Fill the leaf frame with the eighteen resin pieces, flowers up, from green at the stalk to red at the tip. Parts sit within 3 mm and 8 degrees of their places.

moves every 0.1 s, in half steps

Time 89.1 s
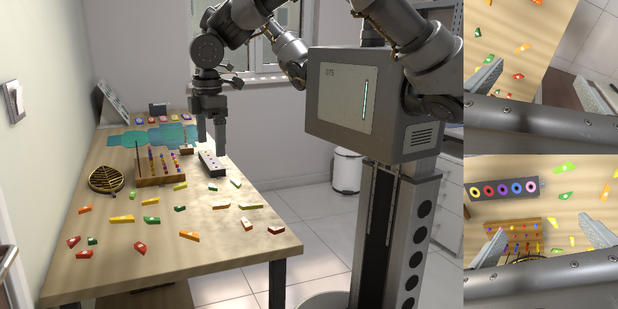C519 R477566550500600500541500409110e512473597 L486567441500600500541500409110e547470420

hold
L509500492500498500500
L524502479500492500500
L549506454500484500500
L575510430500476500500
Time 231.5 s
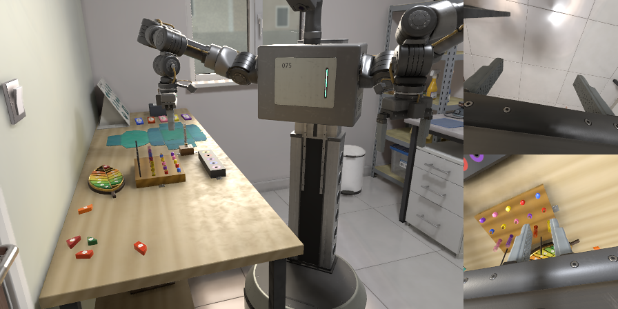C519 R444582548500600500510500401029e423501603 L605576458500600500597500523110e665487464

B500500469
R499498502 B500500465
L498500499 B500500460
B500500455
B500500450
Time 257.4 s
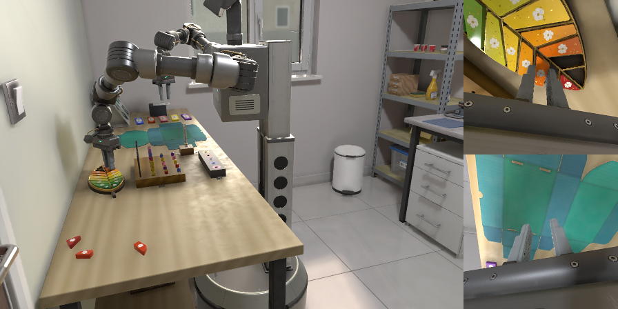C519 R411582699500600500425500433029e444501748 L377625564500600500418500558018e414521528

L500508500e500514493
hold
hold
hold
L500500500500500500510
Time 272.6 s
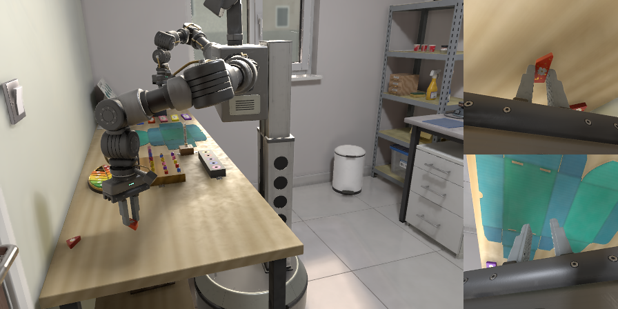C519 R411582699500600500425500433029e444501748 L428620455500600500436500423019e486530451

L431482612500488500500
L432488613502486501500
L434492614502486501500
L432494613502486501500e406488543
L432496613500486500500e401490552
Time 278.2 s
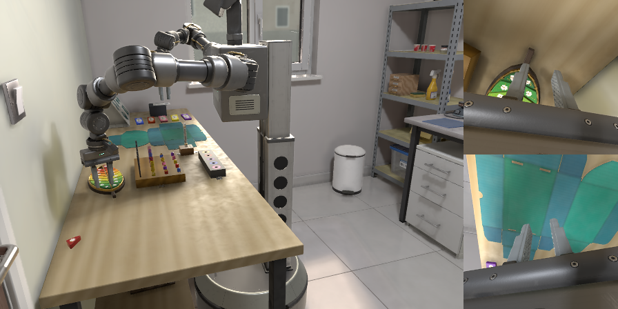C519 R411582699500600500425500433029e444501749 L391620510499600501418500443036e437523480

L533500367498548499500e566502437
L527500365498548499500e562512444
L513500365498546503500e558520451
L504502361498546508500
L495504361497546510500
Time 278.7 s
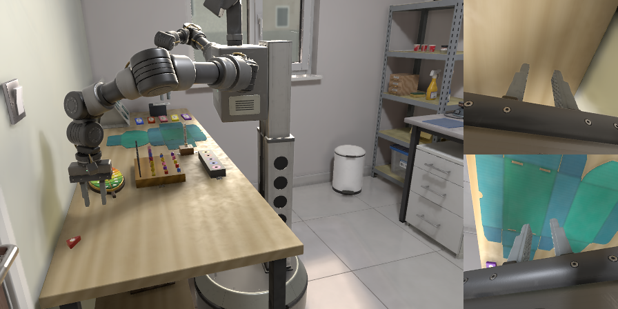C519 R411582699500600500425499433029e444502748 L396620479498600500403498477036e453525466

L489506367497546512500e528520479
L482508374497542512500e514532487
L481512392498536511500e498534496
L478518430500526512500
L479522467500514512500
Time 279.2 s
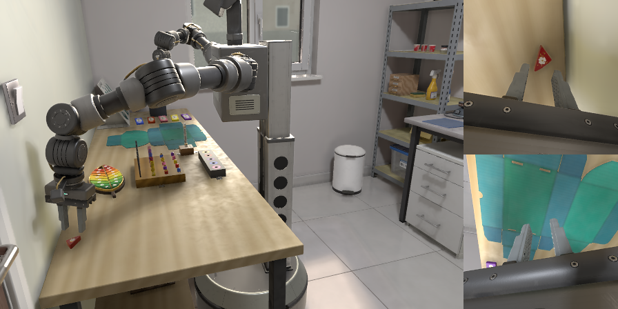C519 R411581698499600500425500433029e444501749 L392623446488599503402487514036e455532464

L486516492
hold
hold
hold
hold
L502506501
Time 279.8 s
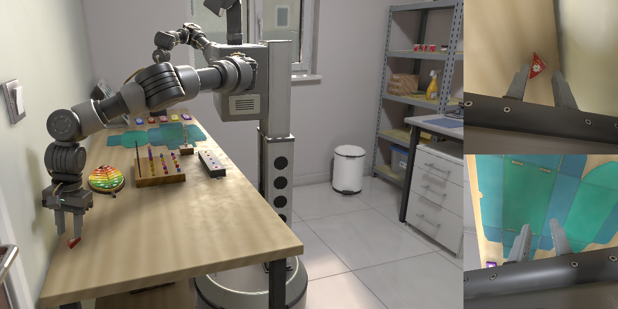C519 R411582699500600500425500433029e444501748 L390625445485599503402484516036e455533464

L503514502500498500500
L502520501
L500520500
L500518500
L500512500500500500488
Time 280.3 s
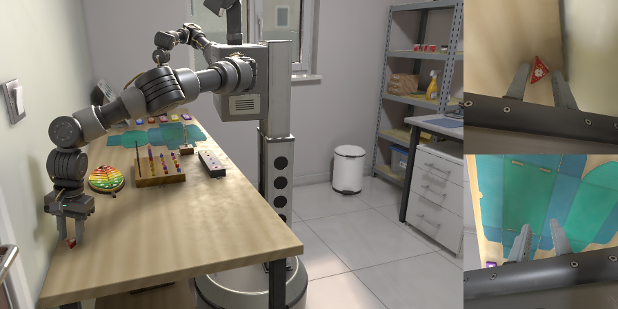C519 R411582699500600500425500433029e444501748 L390629445485599503402485515036e454536464

hold
L502502501
L507500500500500496500
L513500498498500492500
L518500497498500487500
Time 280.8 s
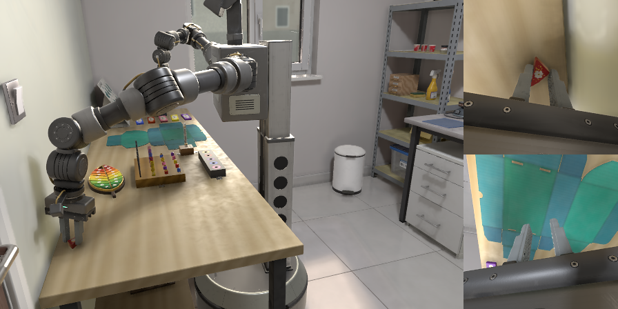C519 R411582699500600500425500433029e444501748 L391630445487599502402487515025e453536465

L525498496499500486500
L523496497498500487500
L520496498497500489500
L515498497499498490500
L513500498500498493500e494508506
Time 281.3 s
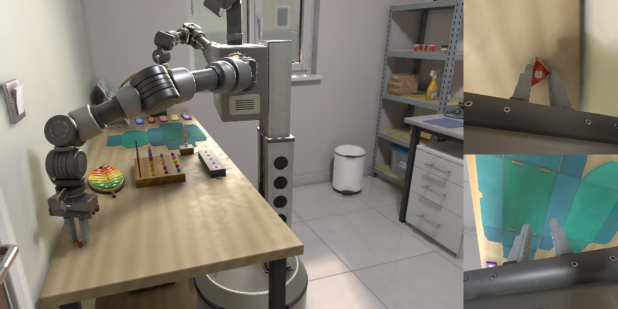C519 R411582699500600500425500433029e444501748 L397630444498600500401498515025e450535467

L507502500499500495500
hold
hold
L500498500500500500490
L500498500500500500490
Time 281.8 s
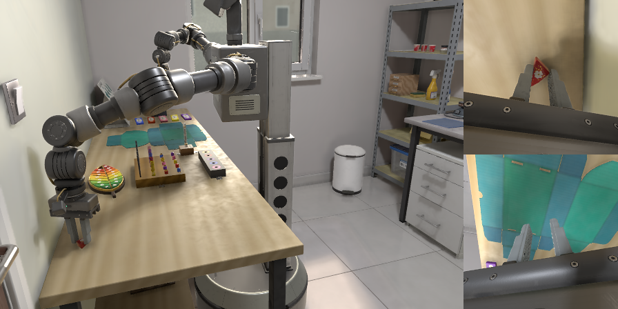C519 R411582699500600500425500433029e444501748 L398630444500600500401500515025e450536468

L500500500500500500490
hold
hold
hold
L500482507
L501464519500498500500
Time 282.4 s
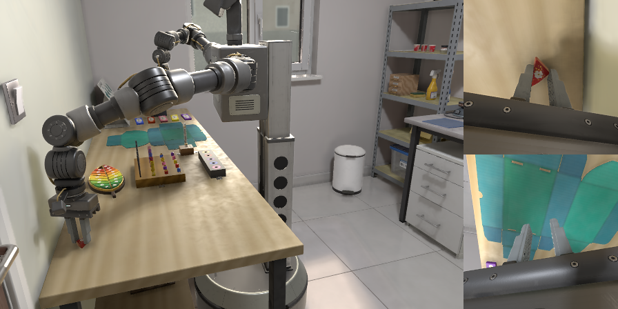C519 R411582699500600500425500433029e444501748 L398629444500600500401500515023e450536467

L501454554502492501500
L502456593502488501500
L500464620500486500500
L497474630500484500500
L490486633501482498500e480480514
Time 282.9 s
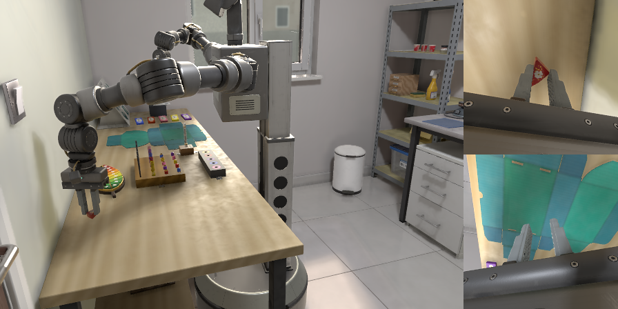C519 R411582699500600500425500433029e444501748 L398619467499600499400499505023e455530464

L487490635501482498500e464476526
L482492635501484498500e451484537
L479496633503484499500e446496543
L474498630503482499500e435488557
L469498630502482501500e433484565
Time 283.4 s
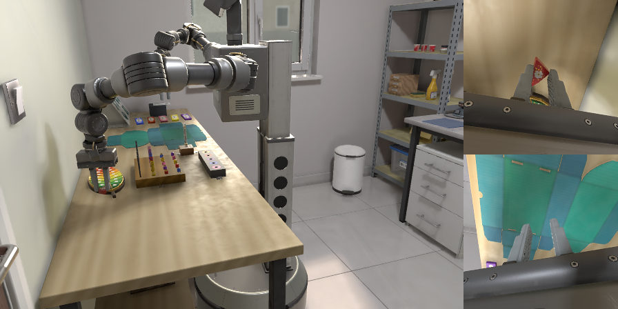C519 R411582699500600500425500433029e444501748 L394617498500600500400500491023e443526474

L465498630500482500500
L460500629500482500500
L458502626500482500500
L453502623502482501500e434490603
L447500620502484501500e439488610
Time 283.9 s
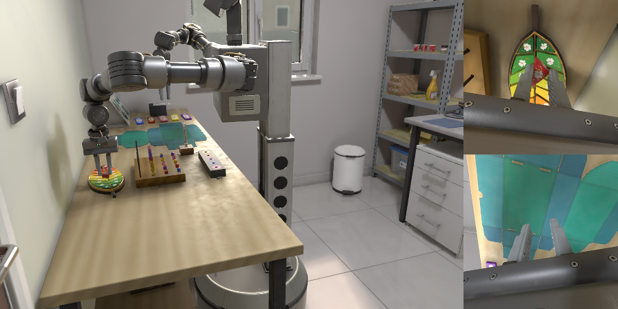C519 R411582699500600500425500433029e444501748 L383618534500600500404500473023e425525497

L444500618500484500500e445498616
L441506618500484500500
L438508616502484501500
L440510604501484503500
L445512588499486502500
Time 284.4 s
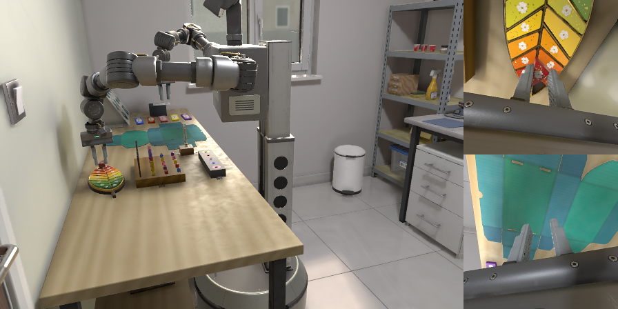C519 R410582699500600500425500433029e444501748 L369619564500600500409500459023e414528529

L462516559499492502500
L480520530500496500500
L492516507
hold
L501500498501500503500
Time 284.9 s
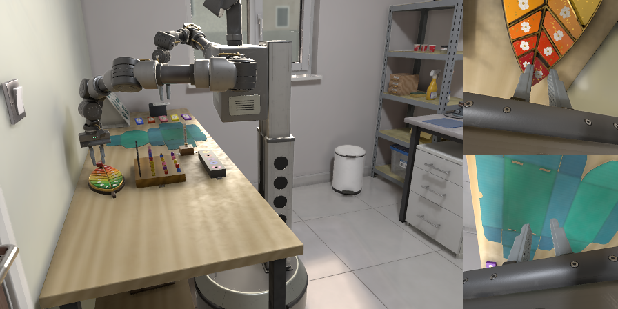C519 R411582699500600500425500433029e444501748 L363623573500600500411500455023e412533542

hold
L500498500500500500500
L499500497
hold
L501502498
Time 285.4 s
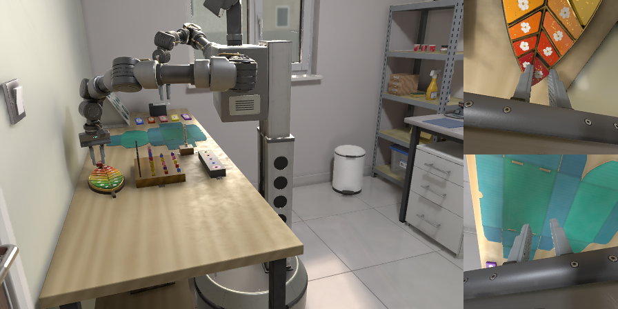C519 R411582699500600500425500433029e444501748 L363623573500600500411500455023e412533542

L501506498
L501510498
L501510498
L498508499
L500510500
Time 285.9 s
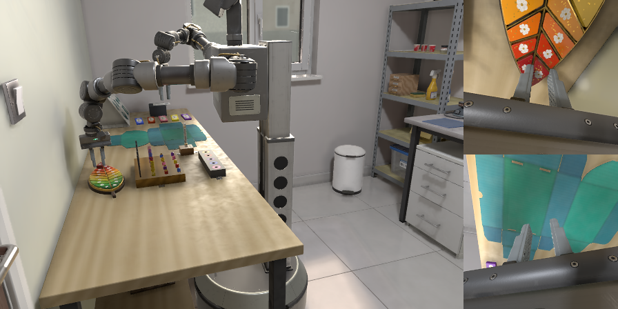C519 R411582699500600500425500433029e444501748 L363625572500600500411500455023e412534542

L500508500
hold
hold
hold
L500500500500500500510
L500500500500500500509
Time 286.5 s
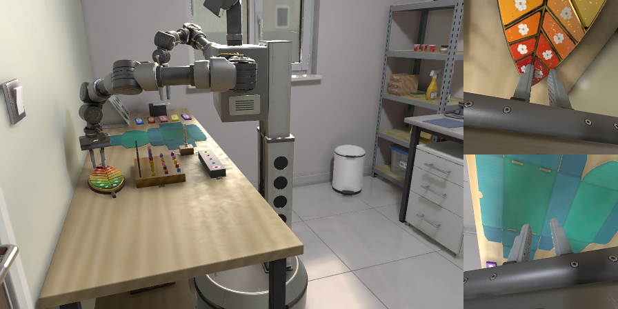C519 R411582699500600500425500433029e444501748 L363626572500600500411500455024e412535542

hold
hold
hold
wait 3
L503480499
L503454499500498500500
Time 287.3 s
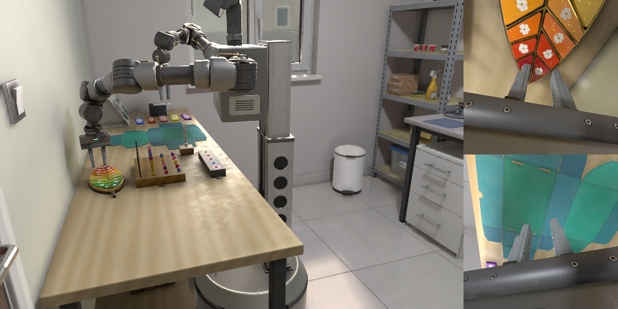C519 R410582699500600500425500433029e444501748 L363623572500600500411500455032e412534542

L502416497500492500500e504434489
L506392494500480500540e509412484
L513392489500458500540e514406480
L522414485500436500540e516422472
L525448480501422498540e513452466
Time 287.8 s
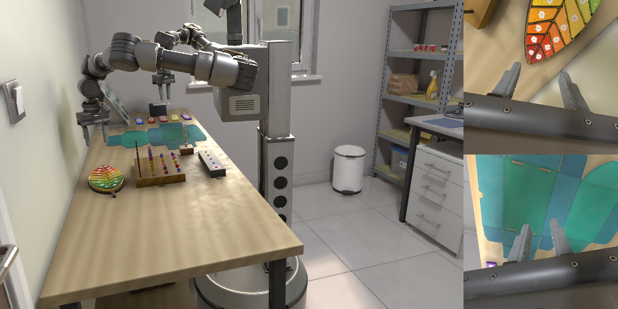C519 R411582699500600500425500433029e444501748 L366600570499600500431499427066e415515536

L526478478501416498540e509476464
L524496479501420498526e507488467
L522500482500428500500e507490472
L516500488500448500500e505496480
L511498493500466500500
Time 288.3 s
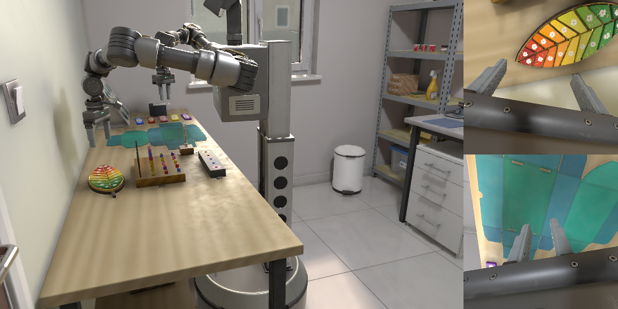C519 R411582699500600500425500433029e444501748 L371598566500600500485500401100e417511528

L505498496500484500500
hold
hold
hold
hold
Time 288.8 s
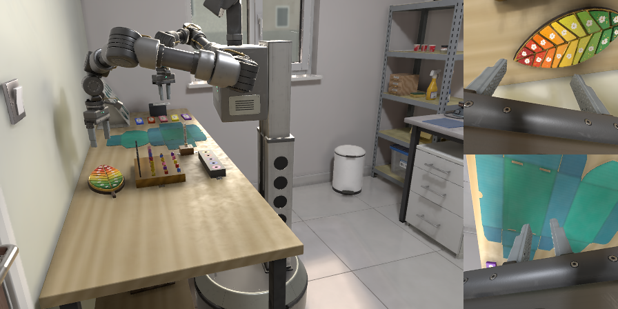C519 R411582699500600500425500433029e444501748 L372598565500600500489500401100e417511527

hold
hold
hold
hold
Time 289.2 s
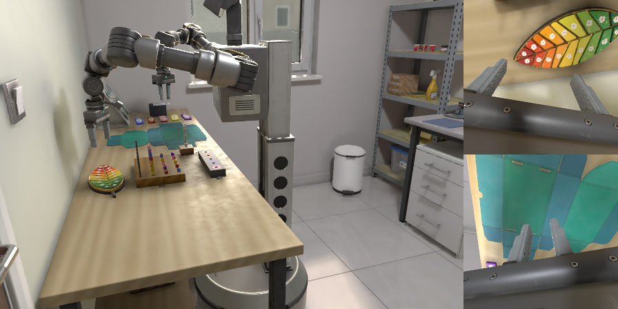C519 R411582699500600500425500433029e444501748 L372598565500600500489500401100e417511527

hold
L500500500
done
